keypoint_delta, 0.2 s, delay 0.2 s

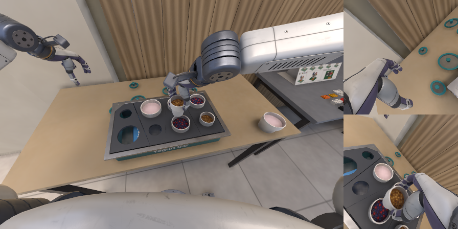R 27 303 307, 0 100 0, -52 0 86, 59, tips 15 9 124, 24 84 125, 6 83 125, -10 43 56, -22 42 51. L -408 298 461, 0 100 0, 0 0 -100, 80, tips 15 1 124, 23 -94 125, 6 -94 126, -10 -40 66, -21 -40 59. Base. Camera 535, 0 78 62, 100 0 0

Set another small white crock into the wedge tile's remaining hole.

R415528466492500513507500488t502523497i499487499m500491498r500499500l501500500 L500500500500500504500500495t500500500i500500500m500500500r500500500l500500500 B500500500
